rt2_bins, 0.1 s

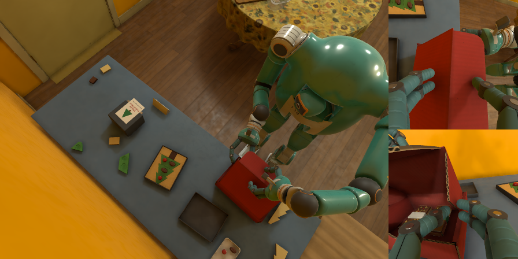R 480 -107 102, 96 20 -21, 18 -98 -12, 11, tips 0 -13 145, 12 14 146, -12 16 148. L 511 -1 198, -22 -49 -84, -97 6 22, 61, tips 0 40 145, 12 -38 147, -12 -38 146. Base. Camera 832 -87 1093, -32 -23 -92, -64 77 3

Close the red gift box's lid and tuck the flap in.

0 123 119 128 128 129 130 198 128 128 128 128 127 128 128 128 128 128 127 127 128 128 128 131 128 128 128 128 128 128 128 128 128 128 128 128
